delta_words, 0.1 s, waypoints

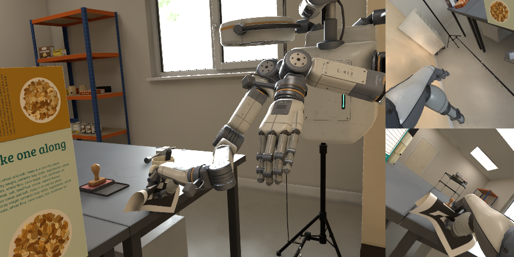R -130 335 888, -58 73 36, -62 -68 40, 2, tips 16 42 122, 21 58 124, 5 61 124, -12 58 122, -28 60 109. L 150 205 641, 0 100 0, 54 0 84, 96, tips 15 12 123, 21 -106 124, 4 -106 125, -13 -107 122, -28 -104 102. Camera 1136, -1 17 98, 100 7 0

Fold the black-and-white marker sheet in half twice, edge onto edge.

R left 56 up 11 away 38 tipaway 3 tipleft 5 close 1t500502499i500499500m500498500r500499500l500499500 L down 1
